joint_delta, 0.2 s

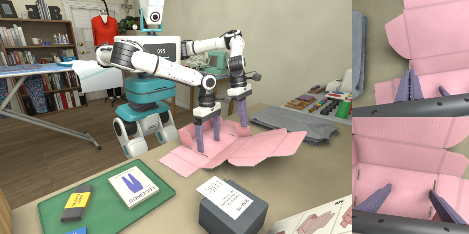R joints 96 14 -112 82 -88 67 -118, 525 -46 796, 14 1 -99, 10 -99 0, 109. L joints 104 21 -115 84 -90 66 -112, 583 116 857, 28 3 -96, 9 -100 0, 3. Torso joints 300. Base. Camera 944 -595 1213, -69 60 -40, 66 75 0

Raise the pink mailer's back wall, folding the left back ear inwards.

R483497490491490484508501 L531520466619436471610497 B500500500
